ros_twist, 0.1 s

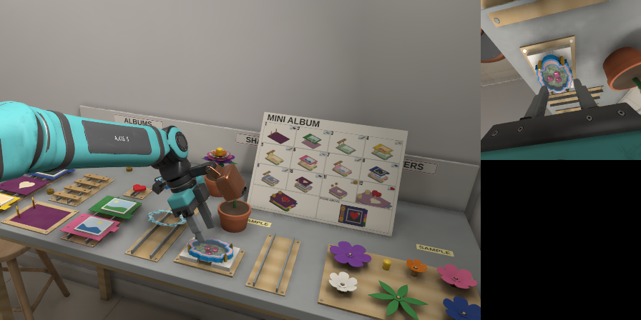R 441 -218 71, -7 -44 -90, 99 -16 0, 49. Camera -315 -360 595, 91 8 -40, 11 -99 5

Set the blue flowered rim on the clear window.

twist: {linear: {x: 0.135, y: 0.160, z: 0.010}, angular: {x: 0.00, y: 0.00, z: -0.06}}
gripper: {position: 0.035}
